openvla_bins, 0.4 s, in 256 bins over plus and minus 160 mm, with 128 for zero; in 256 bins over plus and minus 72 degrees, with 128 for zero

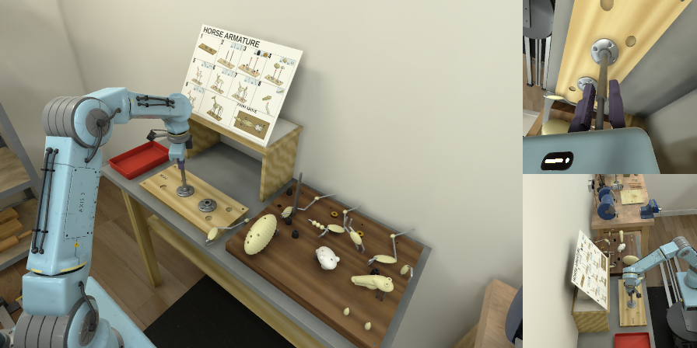R -270 -44 1016, -5 78 62, -7 -62 78, 21. Base. Camera 714, 6 -79 -61

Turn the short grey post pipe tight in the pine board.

123 130 125 132 62 76 75 128 128 128
